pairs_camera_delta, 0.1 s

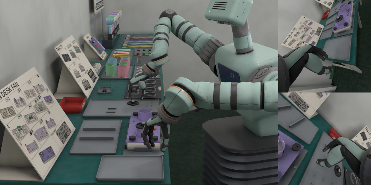R -11 20 1723, 1 96 28, -98 -5 21, 18, tips 12 18 104, 13 61 105, 5 36 62. L 51 154 1143, 1 96 29, 74 18 -64, 31, tips 13 -18 104, 20 -61 106, 5 -62 105. Base. Camera 618, -1 -96 -29

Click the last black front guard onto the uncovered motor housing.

R: position x=-5 y=-2 z=+60 rotation rx=+0.4 ry=+0.2 rz=+0.1 grip=-1 thumb thumb_x=+0 thumb_y=+0 thumb_z=+0 index index_x=+0 index_y=+0 index_z=+0 middle middle_x=+0 middle_y=+0 middle_z=+0 | L: position x=+0 y=+0 z=-1 grip=-1 thumb thumb_x=+0 thumb_y=+0 thumb_z=+0 index index_x=+0 index_y=+0 index_z=+0 middle middle_x=+1 middle_y=-1 middle_z=+0
